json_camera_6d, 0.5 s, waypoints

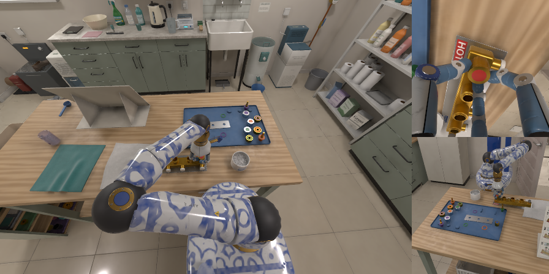R -23 104 727, -1 59 81, -13 80 -58, 23, tips 0 -23 146, 1 18 142, -18 6 145. Base. Head -4 54. Camera 1587, 0 -59 -81
{"arm": {"position": [-0.023, 0.104, 0.727], "rotation": [0.991, 0.109, -0.072, -0.131, 0.801, -0.585], "gripper": 0.023, "thumb": [0.000, -0.023, 0.146], "index": [0.001, 0.018, 0.142], "middle": [-0.018, 0.006, 0.145]}, "base": [0.000, 0.000, 0.000], "head": [-0.070, 0.943]}

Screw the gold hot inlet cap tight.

{"arm": {"position": [-0.020, 0.101, 0.728], "rotation": [0.994, 0.086, -0.061, -0.105, 0.806, -0.582], "gripper": 0.027, "thumb": [0.000, -0.026, 0.146], "index": [0.002, 0.019, 0.141], "middle": [-0.019, 0.008, 0.145]}, "base": [0.000, 0.000, -0.001], "head": [-0.069, 0.943]}
